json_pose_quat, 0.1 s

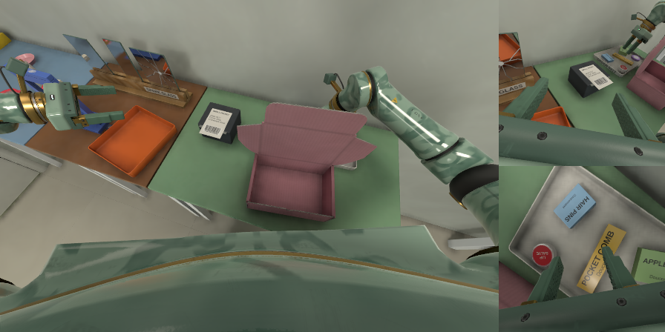R 508 -235 84, 23 24 -94, 53 -84 -9, 55. L 502 328 225, 42 -84 -35, -89 -45 0, 90. Base. Camera 134 -3 576, 43 -2 -90, -5 -100 0
{"right": {"position": [0.508, -0.235, 0.084], "rotation": [0.086, -0.949, -0.265, -0.146], "gripper": 0.055}, "left": {"position": [0.502, 0.328, 0.225], "rotation": [0.299, 0.698, -0.431, 0.487], "gripper": 0.090}, "base": [0.000, 0.000, 0.000]}

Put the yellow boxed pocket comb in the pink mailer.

{"right": {"position": [0.509, -0.240, 0.083], "rotation": [0.063, -0.969, -0.189, -0.144]}, "left": {"position": [0.502, 0.328, 0.226]}}
